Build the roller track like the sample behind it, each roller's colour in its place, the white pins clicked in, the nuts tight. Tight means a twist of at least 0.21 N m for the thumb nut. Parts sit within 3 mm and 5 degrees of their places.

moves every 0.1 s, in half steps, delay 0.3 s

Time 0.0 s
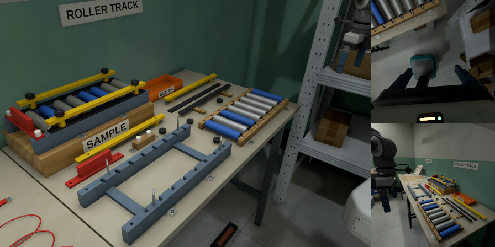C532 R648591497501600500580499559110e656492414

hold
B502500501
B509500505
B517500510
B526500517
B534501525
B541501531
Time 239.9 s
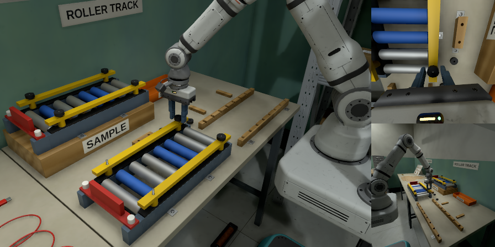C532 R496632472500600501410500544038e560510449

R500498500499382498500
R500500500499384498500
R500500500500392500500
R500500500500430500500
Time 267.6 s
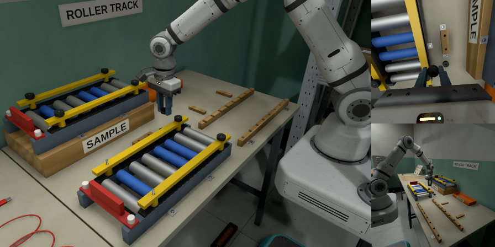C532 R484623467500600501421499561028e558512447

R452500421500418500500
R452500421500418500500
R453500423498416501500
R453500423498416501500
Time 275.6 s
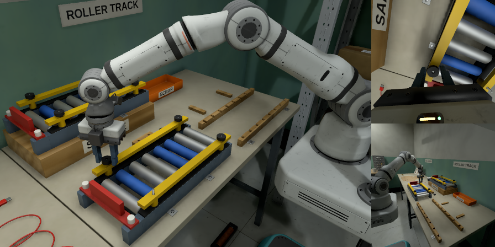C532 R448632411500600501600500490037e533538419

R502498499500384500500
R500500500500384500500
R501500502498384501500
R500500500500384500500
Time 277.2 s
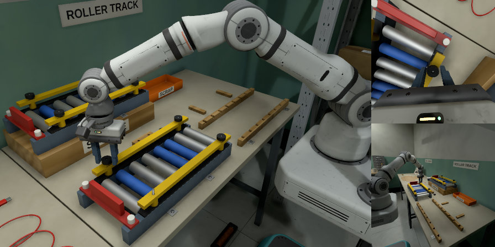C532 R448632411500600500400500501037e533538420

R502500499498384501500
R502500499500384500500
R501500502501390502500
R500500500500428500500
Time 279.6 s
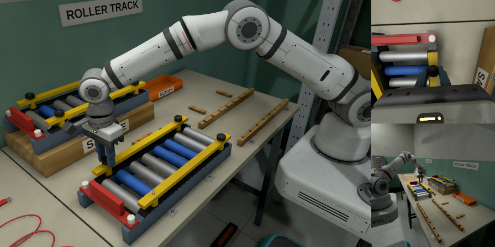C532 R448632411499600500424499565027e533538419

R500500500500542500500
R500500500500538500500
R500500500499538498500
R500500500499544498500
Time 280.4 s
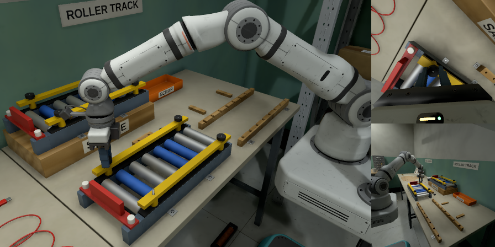C532 R448632411500600500499500600027e533538419

R500500500500586500500
R500500500500558500500
R500500500499542498500
R500500500500540500500
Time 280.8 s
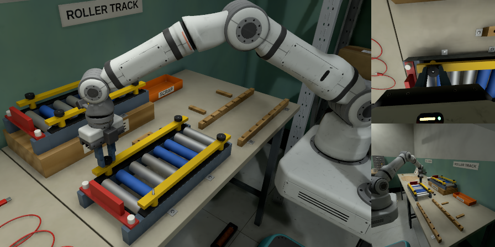C532 R448632411500600500566500575027e533538419

R500500500500538500500
R500500500500542500500
R500500500500568500500
R500500500500596500500
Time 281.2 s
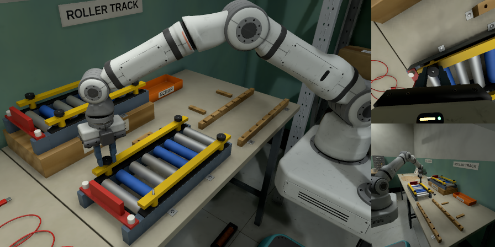C532 R448632411500600500586500551027e533538419

R500500500500612500500
R500500500500616500500
R500500500500616500500
R500500500500616500500
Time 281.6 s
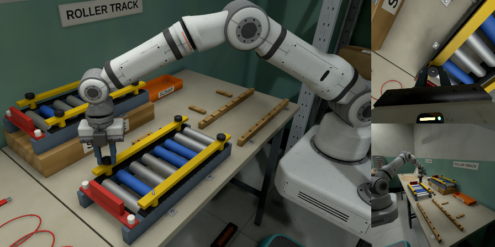C532 R448632411500600500600500501027e533538419

R500500500500616500500
R500500500499608498500
R500500500499570498500
R500500500499530498500
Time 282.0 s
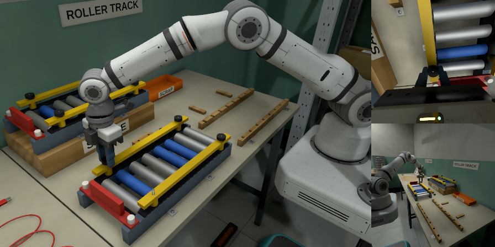C532 R448632411499600500570501429027e533538419

hold
hold
R500500500499488498510
R500500500499472498500
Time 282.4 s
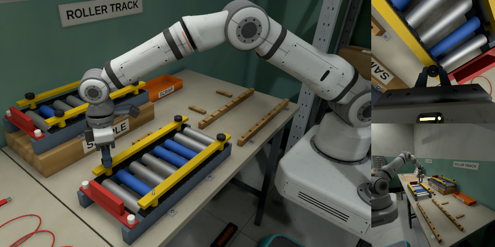C532 R448632411499600500535501406027e533538419

R500500500499438498500
R502500499500406500500
R503500501500388500500
R502500499500384500500
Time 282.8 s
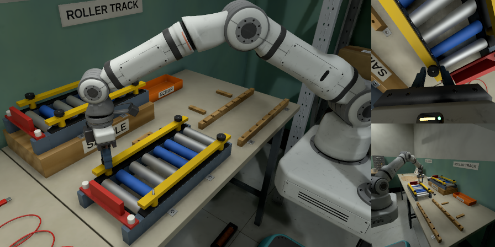C532 R448632411500600500547500412037e533538419

R500500500498384501500
R500500500498384501500
R501500502500384500500
R500498500500384500500
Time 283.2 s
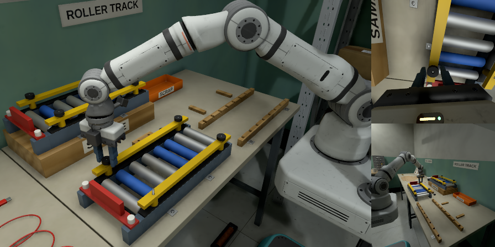C532 R448632411500600501595500469037e533538419

R499500498500384500500
R500500500500384500500
R500500500500384500500
R500498500500384500500
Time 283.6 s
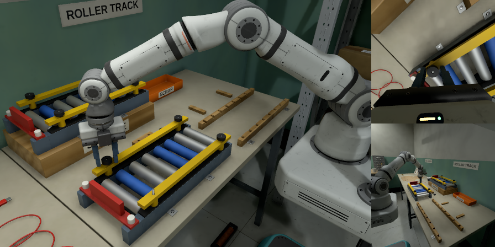C532 R448632411500600500588500547037e533538419

R500498500500384500500
R500500500500384500500
R500500500500384500500
R500500500500384500500
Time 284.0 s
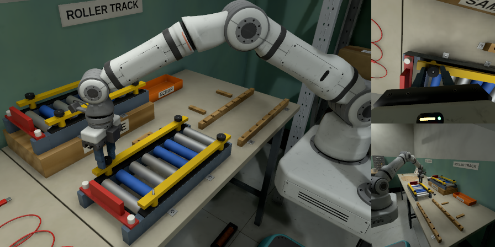C532 R448632411500600501527500596037e533539419

R502500499500384500500
R502500499500384500500
R500500500500382500500
R500498500500384500500
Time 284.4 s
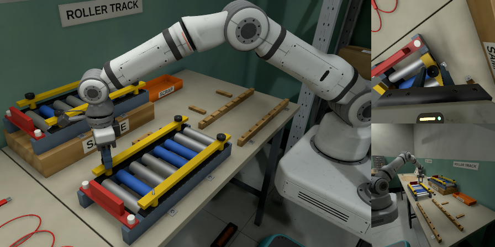C532 R448632411500600501449499586037e533539419

R501498502500384500500
R500500500498384501500
R500500500498384501500
R500500500500384500500
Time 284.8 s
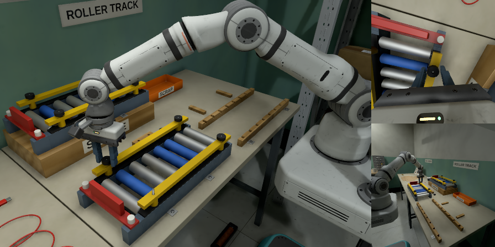C532 R448632411500600501403500522037e533538419

R500498500500384500500
R500500500500384500500
R500500500500384500500
R500500500500390500500
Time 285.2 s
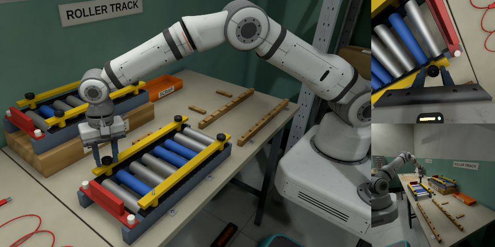C532 R448632411500600500417500445037e533538419

R502498499500428500500
R501500502500470500500
hold
R500500500
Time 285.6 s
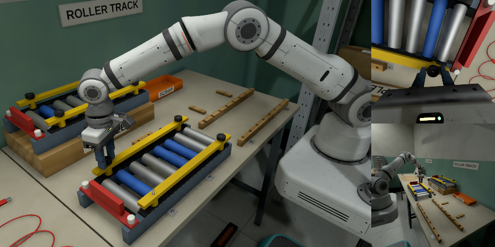C532 R448632411500600501479501402037e533539419

hold
R502498499500508500482
R500500500500522500500
R500500500500550500500
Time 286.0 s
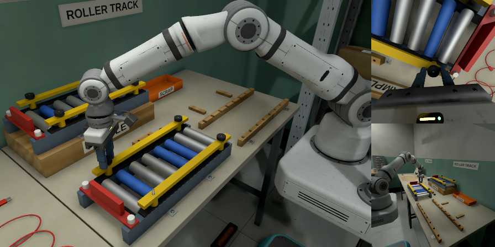C532 R448632411500600501484501401037e533539419

R500500500500584500500
R500500500500606500500
R500500500500614500500
R500500500500616500500
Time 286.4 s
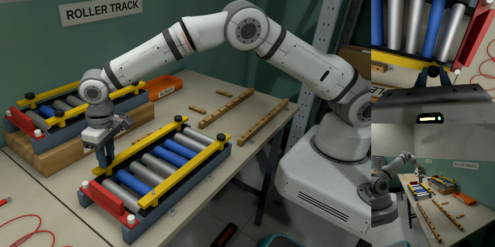C532 R448632411500600500461500408028e533539419

R501500502500616500500
R501500502502616499500
R501500502502616499500
R501500502502616499500
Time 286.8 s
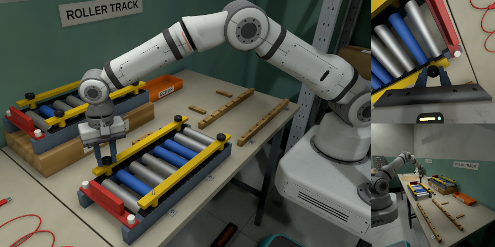C532 R448632411500600500407500463028e533538419

R501500502502616499500
R501500502501616497500
R501500502499616498500
R501500502500616500500
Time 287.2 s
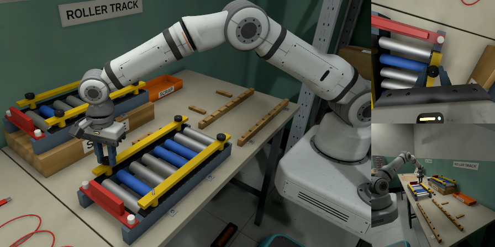C532 R448632411500600500409499541028e533538419

R501500502500616500500
R501500502500600500500
R501500502502572499500
R503500501499550498500
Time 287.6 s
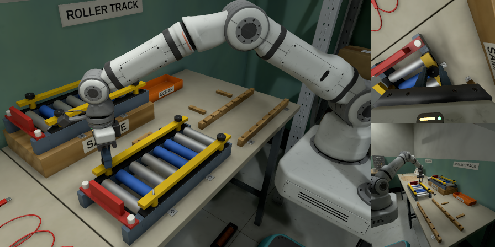C532 R448632411500600500466500594028e533538419

R503500501500540500500
R500500500500538500500
R500500500500538500500
R500500500502554499500
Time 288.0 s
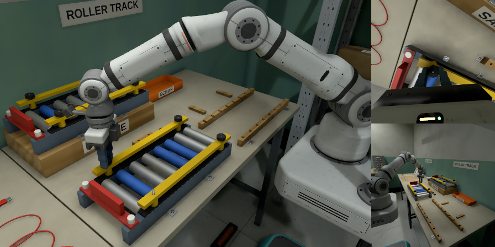C532 R448632411500600500515500599028e533538419

R500500500502582499500
R500500500500604500500
R500500500500614500500
R500500500500616500500
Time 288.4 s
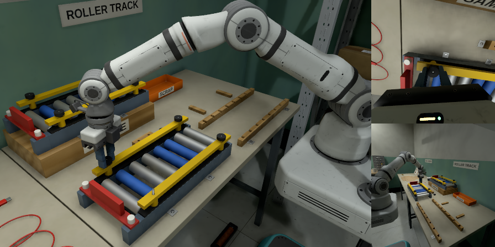C532 R448632411500600500547500588028e533539419

R500500500500616500500
R500500500500616500500
R500500500502616499500
R500500500502616499500
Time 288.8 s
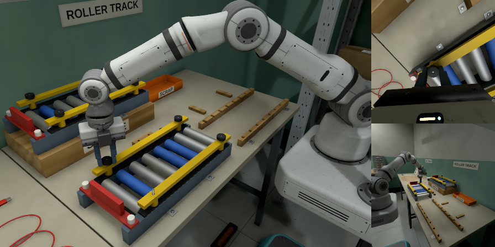C532 R448632411500600500596500530028e533539419

R500500500500616500500
R500500500500616500500
R500500500500616500500
R500500500500592500500
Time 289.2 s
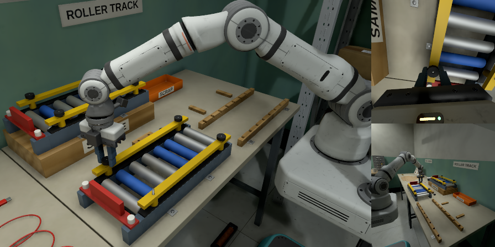C532 R448632411500600501588501452028e533539419

R500500500500550500500
hold
hold
hold
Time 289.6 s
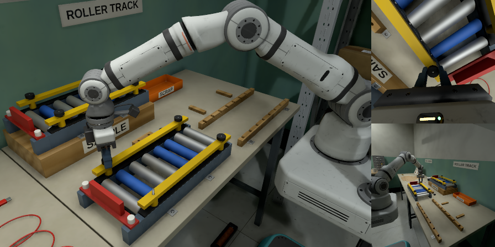C532 R448632411500600500536501407028e533538419

R500500500500488500510
R500500500500472500500
R500500500500438500500
R500500500500406500500
